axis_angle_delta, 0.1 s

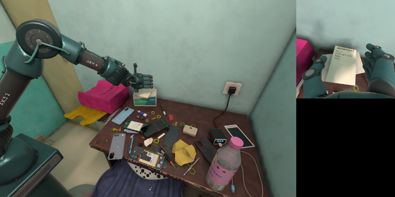R 691 -353 173, 82 0 -58, 14 -97 20, 105, tips 0 -63 144, 35 61 147, 12 61 147, -12 61 147, -35 61 147. Camera -33 -712 621, 74 34 -58, 38 -92 -5

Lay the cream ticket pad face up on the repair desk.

position: 0.8 0.0 -2.0; gripper: 10.5; thumb: 0.0 0.0 0.0; index: 0.0 0.0 -0.1; middle: 0.0 0.0 -0.1; ring: 0.0 0.0 -0.1; little: 0.0 0.0 -0.1
